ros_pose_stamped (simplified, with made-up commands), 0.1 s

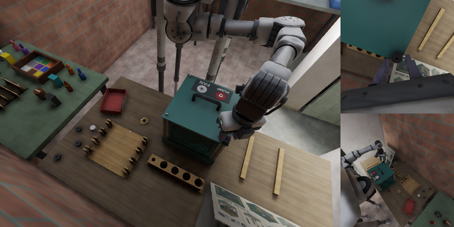R 549 317 269, 0 0 -100, -58 82 0, 38. Base. Camera 842 236 748, -50 -22 -84, -44 90 3
pose: {position: {x: 0.5495, y: 0.3169, z: 0.2690}, orientation: {x: 0.302, y: -0.953, z: -0.001, w: 0.000}}
gripper: {position: 0.0380}
base: {forward: 0.0000, left: 0.0000, turn_left: 0.000}

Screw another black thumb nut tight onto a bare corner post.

pose: {position: {x: 0.5499, y: 0.3147, z: 0.3159}, orientation: {x: 0.408, y: -0.913, z: -0.001, w: 0.000}}
base: {forward: -0.0002, left: 0.0000, turn_left: 0.000}
